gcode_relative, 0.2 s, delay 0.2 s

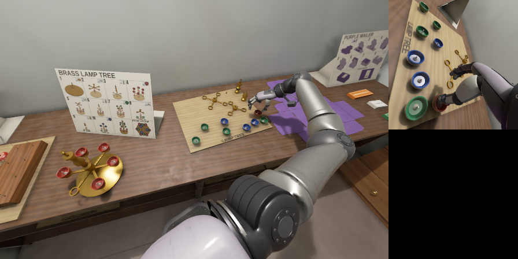R 361 -564 79, 0 2 -100, 80 60 1, 50, tips 13 8 105, 20 71 106, 6 71 105, -8 34 55. Base. Head -31 54. Camera 113 -41 558, 51 -30 -81, -51 -86 0

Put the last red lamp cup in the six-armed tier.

G91 G1 X0.0 Y-0.9 Z-1.0 A0.0 B0.0 C0.0 S50.4
